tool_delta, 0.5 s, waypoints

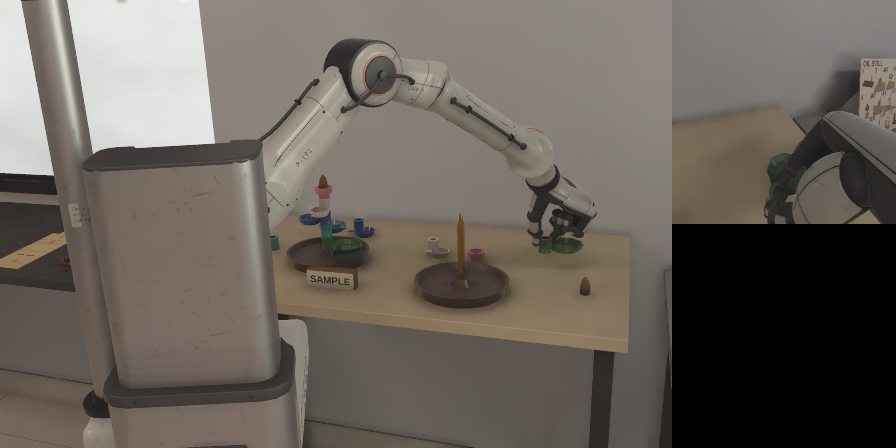R 427 585 1540, -13 93 34, 93 0 36, 9, tips 22 43 176, 22 84 178, 10 62 93, -14 58 83, -30 58 75. Camera 668, -2 32 95, 100 6 0

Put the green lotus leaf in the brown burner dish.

R509482480491499523491t501526492i504474490m500501496r499502497l500501497
